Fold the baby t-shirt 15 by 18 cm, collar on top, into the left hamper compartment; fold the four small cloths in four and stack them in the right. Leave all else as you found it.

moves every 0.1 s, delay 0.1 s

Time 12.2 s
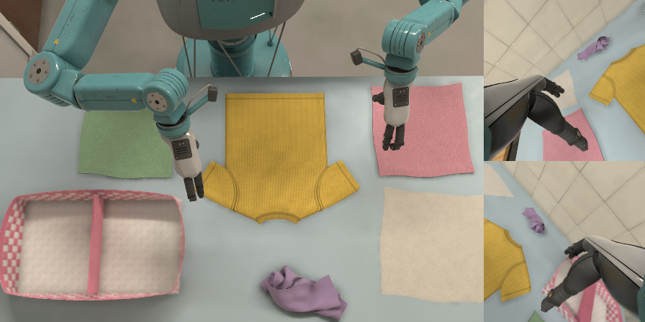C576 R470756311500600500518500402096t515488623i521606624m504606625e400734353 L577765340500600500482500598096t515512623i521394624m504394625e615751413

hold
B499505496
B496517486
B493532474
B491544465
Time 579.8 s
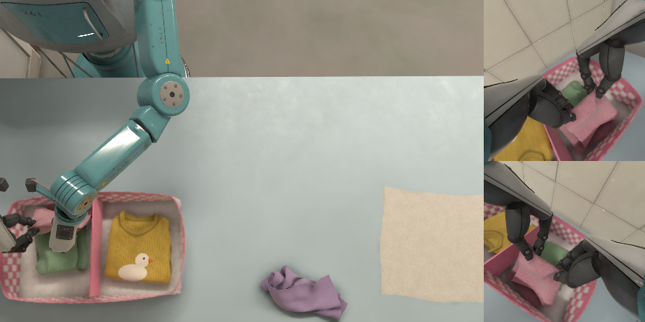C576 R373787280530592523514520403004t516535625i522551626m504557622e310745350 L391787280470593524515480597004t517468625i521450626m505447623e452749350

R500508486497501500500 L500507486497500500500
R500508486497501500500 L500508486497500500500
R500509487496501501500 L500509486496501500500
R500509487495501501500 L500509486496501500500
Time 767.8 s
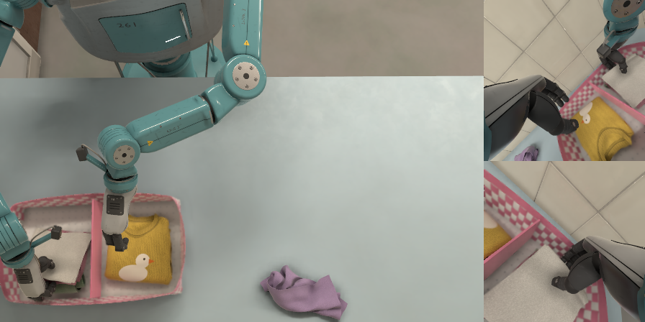C576 R382796255502599510500510401031t515523625i521570626m504569625e344741338 L431764280498599484509517598041t515481624i521425625m504425625e495733352

R499490501496500500500
R499488501496500500500
R497488501496500499500
R495489502496499499500e488494505
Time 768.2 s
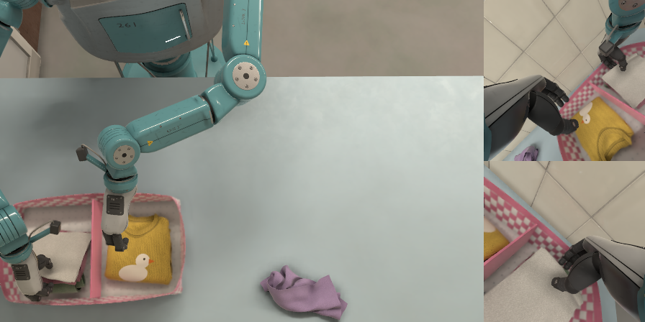C576 R382792255502600503500503400030t515524624i521569625m504569625e341740340 L431764280498599484509517598041t515481624i521425625m504425625e495733352

R493489503496499499500
R492488504496498499500
R490488505496498499500
R488489505496498498500
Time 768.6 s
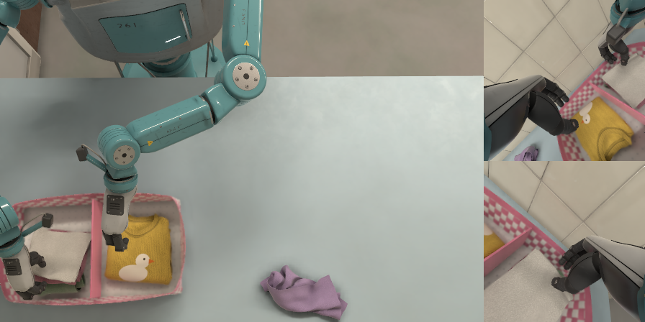C576 R379788256503600498501498400030t515524624i521569625m504569625e336739342 L431764280498599484509517598041t515481624i521425625m504425625e495733352

R488490505496498498500
R489491505497497498500
R491492505497497498500
R492493505
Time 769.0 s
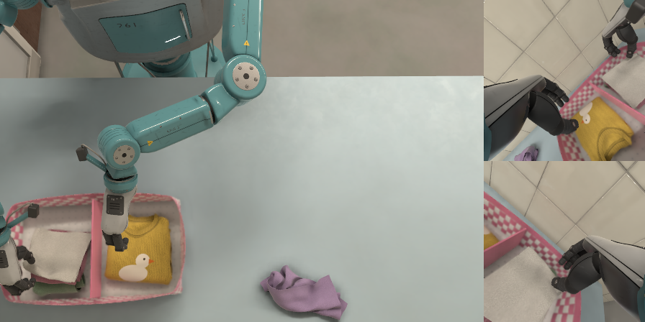C576 R374783258506600492505492400030t515524624i521569625m504569625e330737347 L431764280498599484509517598041t515481624i521425625m504425625e495733352

R493495503499499499500
R495497502499499499500
R498499501
hold
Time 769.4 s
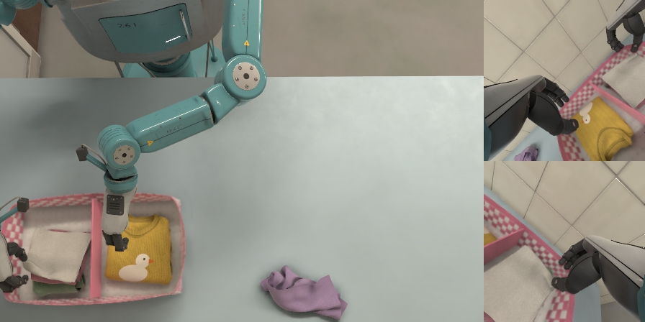C576 R371781259508599490507489401030t515524624i521569625m504569625e326736350 L431764280498599484509517598041t515481624i521425625m504425625e495733352

hold
R501500500t500495500i500505500m500505500
R502500501501500501500t500489500i500511500m500511500
R504500502502501501500t500484500i500515500m500515500
R506500502502501501500t500482500i500517500m500517500
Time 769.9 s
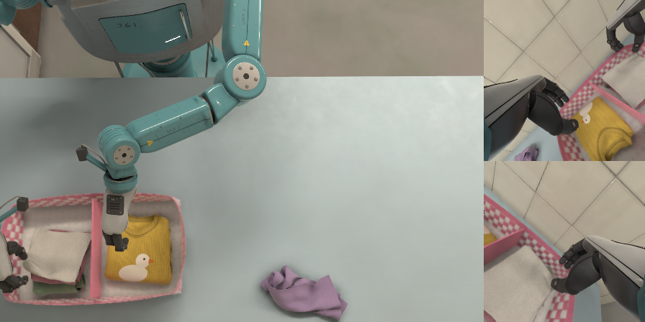C576 R372781259507599491507490401044t515518624i521577626m504577626e327736349 L431764280498599484509517598041t515481624i521425625m504425625e495733352

R507501503502501501500t500483500i500516500m500516500
R508501503503501502500
R508502503503502502500
R508502503503502502500
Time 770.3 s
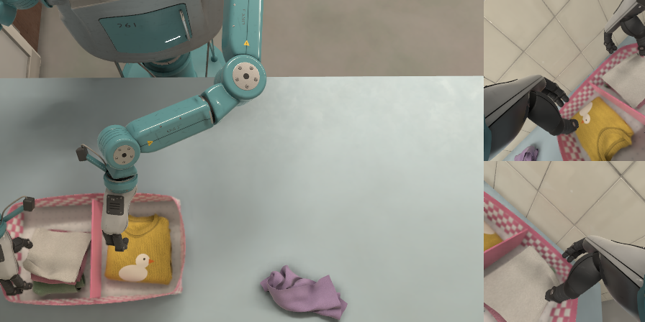C576 R375781261505600494505494400081t515499624i521595626m504595626e329736347 L431764280498599484509517598041t515481624i521425625m504425625e495733352

R507501502503501501500
R506501501503501501500
R506503501503501501500
R506505501503501501500
